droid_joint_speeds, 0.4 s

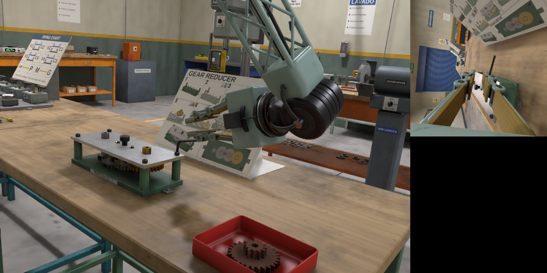R joints 44 53 91 52 95 -63, 699 -286 159, 16 94 -30, -1 -30 -95, 21. Torso joints 81. Base. Camera 36 -883 356, 74 63 -24, 66 -75 7

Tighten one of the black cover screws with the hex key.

[-0.22, -0.49, 0.32, -0.37, -0.99, 0.20, 0.88, 0.000, 0.000, 0.000, 0.000]
